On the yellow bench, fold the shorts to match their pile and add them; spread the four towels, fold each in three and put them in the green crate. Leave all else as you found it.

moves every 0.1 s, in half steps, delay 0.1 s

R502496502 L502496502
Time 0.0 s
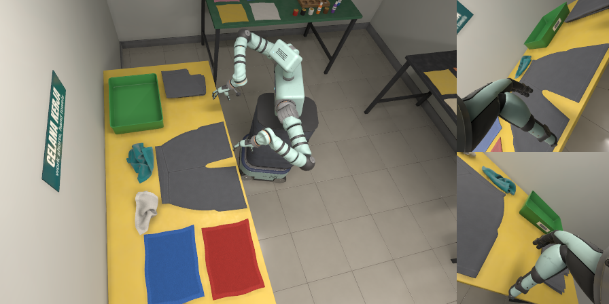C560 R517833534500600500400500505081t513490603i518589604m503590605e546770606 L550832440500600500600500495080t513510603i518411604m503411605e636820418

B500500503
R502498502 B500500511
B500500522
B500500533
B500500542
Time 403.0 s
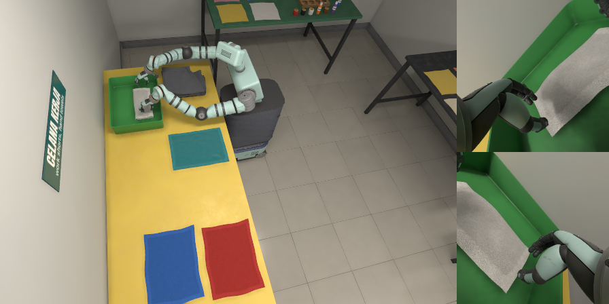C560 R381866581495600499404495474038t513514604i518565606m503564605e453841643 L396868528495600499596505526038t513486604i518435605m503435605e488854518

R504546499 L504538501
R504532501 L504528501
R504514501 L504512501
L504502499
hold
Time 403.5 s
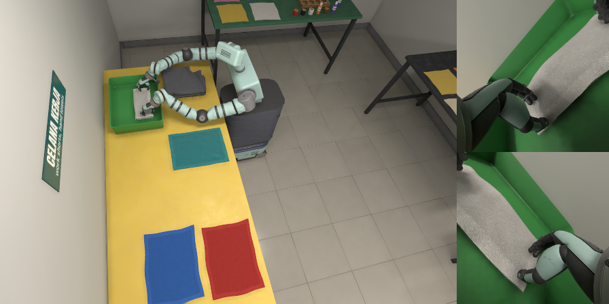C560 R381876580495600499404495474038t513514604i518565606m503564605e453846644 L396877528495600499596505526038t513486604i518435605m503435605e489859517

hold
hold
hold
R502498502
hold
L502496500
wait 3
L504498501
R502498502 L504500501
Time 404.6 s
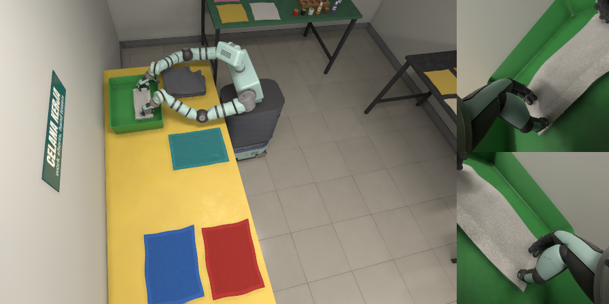C560 R381877581495600499404495474038t513514604i518565606m503564605e453846644 L396877528495600500596505526038t513486604i518435605m503435605e489859517

L504502499
R504500501 L504502499
L504502499
L504502501
R502498502m500501500 L504504501
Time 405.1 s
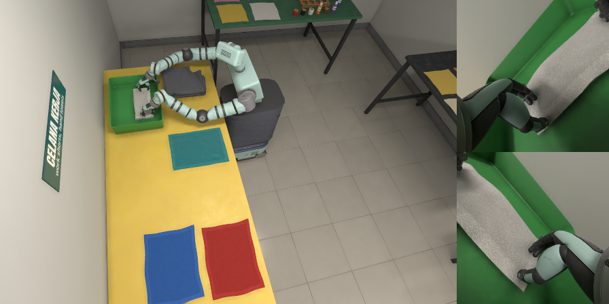C560 R381877581495600499404495474038t513514604i518565606m503564605e453846644 L396878528495600500596505526038t513486604i518435605m503435605e489860517

R502500502 L502504500
L502504500
R502500500 Lt500500501
R502500500
Lm500500501
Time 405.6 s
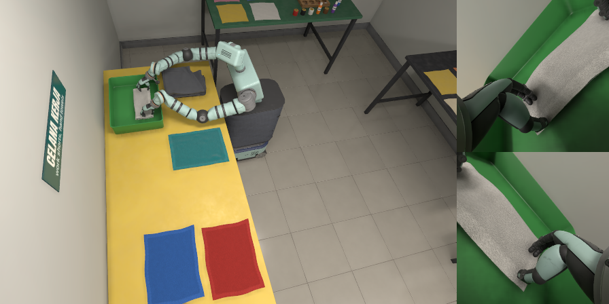C560 R381878581495600499404495474038t513514604i518565606m503565605e453847644 L396879528495600499596505526038t513486604i518436605m503435605e489860517

hold
Ri500499499
Lt499501500
hold
R502500500
Li501500501
hold
Ri501500501
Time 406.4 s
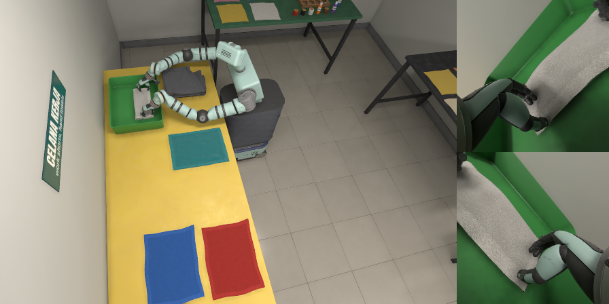C560 R381878581495600499404495474038t513514604i518564605m503565605e453847644 L396879528495600499596505526037t513486605i518436606m503436605e489860517

R502500500m500499500 Li500499500
Lt500501500m500499500
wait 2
L502500500t500502500
Ri499500500
Rm500501500
hold
R504500501t500503500i500497500m500497500 Lt500498500i500503500m500502501
Rt500505500i500495500m500495500 Lt500495500i500506500m500505500
hold
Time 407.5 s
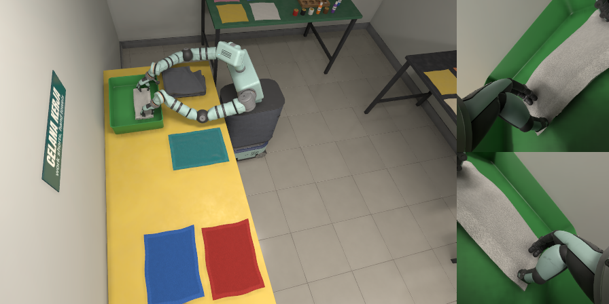C560 R381878581495600499404494474036t513515604i517564606m503564605e453847644 L396879528495600499596505526037t513486605i518437606m503436605e489860517

Rt500504500i500494500m500495500 Lt500495500i500507500m500506500
Rt500504500i500494500m500496500 Lt500495500i500507500m500505500
Ri500494499m500496500 Lt500495500i500507500m500505500
Rt500504500i500493499m500496500 Lt500495500i500508499m500505500
Rt500504500i500494500m500496500 Lt500494500i500509499m500505500
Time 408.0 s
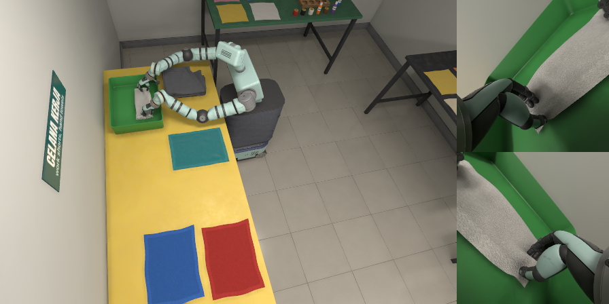C560 R381878581495600499404494474024t513520604i517556605m503557605e453847644 L396879528495600499596505526025t513481605i518444606m503443605e489860517

Rt500504500m500496500 Lt500493499i500508499m500505500
Rt500505500i500495500m500496500 Lt500492499i500508499m500506499
Ri500493500m500496501 Lt500492499i500508499m500505500
Rt500506499i500493499m500496500 Li500507499m500505500
Rt500507499i500492499m500495500 Lt500498499i500502499m500505500
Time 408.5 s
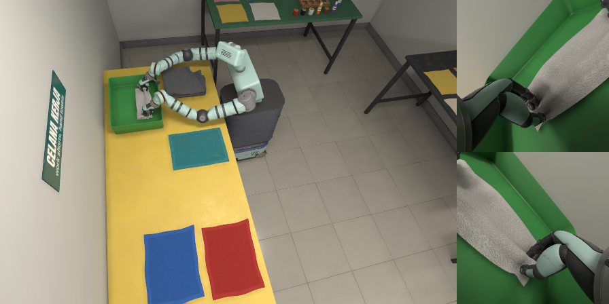C560 R381878581494600499404494474016t513523605i518551606m503553606e453847644 L396879528495600499596505526015t513477605i518451606m504449605e489860517

Rm500494499 Lm500506500
Rt500502500i500497499 Lm500506499
Rm500494500 Lt501489498i499506498m500503498
Rm500494500 Lt503473490i498517493m500508495
Rm500494499 Lt505459479i498525486m501513492
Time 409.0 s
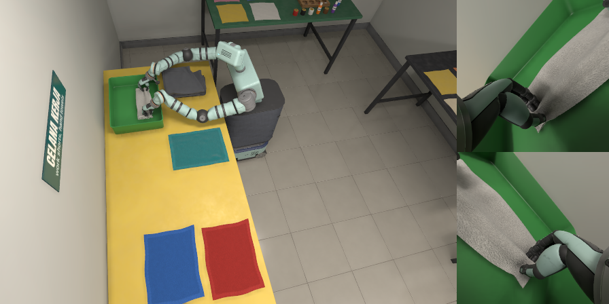C560 R381878581495600499404494474013t513522605i518548606m503548606e453847644 L396879528495600499596505526012t513477605i518453605m503453605e489860517

Rt500513497i499492498m500496498 Lt506458475i499527484m501514492
Rt502530489i499482492m501492495
Rt505543477i498473485m501487492 Lt506460476i499526484
Rt506545473i499471482m501485491 Lt506460476i498527484m501512494
Ri501473483 Lt506459475m502512494
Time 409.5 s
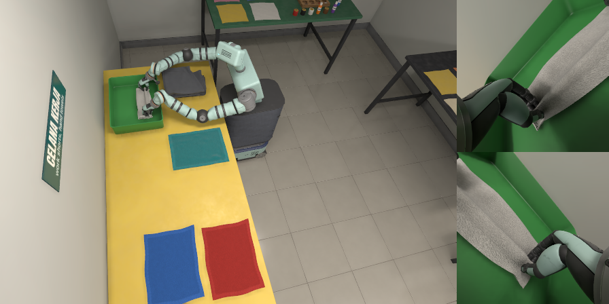C560 R381878581495600499404495474007t513526605i515545605m504545604e453847644 L396879528495600499596505526004t513473604i517455605m502457603e489860517

Ri499472483 Li498528483
Rt506544473 Li497529483m502513494
Rm501485493 Lt506458474
Rt506544472i498471482m501485492 Li497530482m502513493
Rt506545472 L504504499t506456473m502513492
Ri497471482m501485491 Li497530482
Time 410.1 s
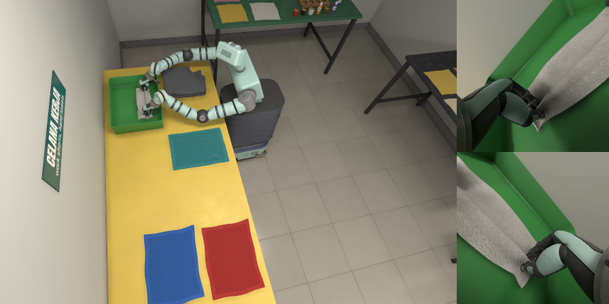C560 R381878581495600499404495474006t514526605i517544605m504544605e453847644 L396879528495600499596505526003t513474604i518457605m503458604e489860517

Ri497471482
Ri497470482 Li496530481m501514492
Lt506455472
Rm501485492 Li496530481m501514492
Rt506547471
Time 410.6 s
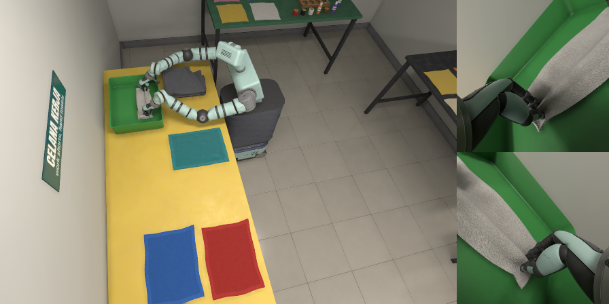C560 R381878581495600499404495474005t514525605i518543606m503543605e453847644 L396878528495600499596505526003t514474605i518457606m504459604e489860517

Ri497471481m501485491
Rm501484491
Li496530480
hold
Rt506548471i497471481
R502500500
R500494500500500502500 L502498500498500500500
R500486500 L500488500498500502500
R498474500499500504500 L498476498499500504500
R496464501497500507500t506548470i496470481 L498464498497500505500t506454472
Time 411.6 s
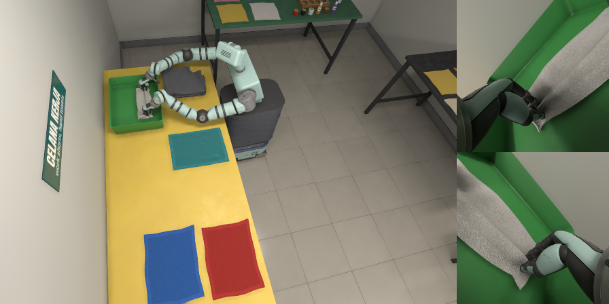C560 R381877581494600499404494474005t514525606i518542606m503542605e453846644 L396878528494600499596506526003t514474605i518457606m504460604e489860517

R496460501 L498460498497500505500
R496460499499502504500 L496460499499500506500i496531480
R493462497497500509500 L493464497497500509500m501514491
R491466497496500513500t506549470 L491464495496500513500t506455471
R490466500496500513500 L489464498498500512500
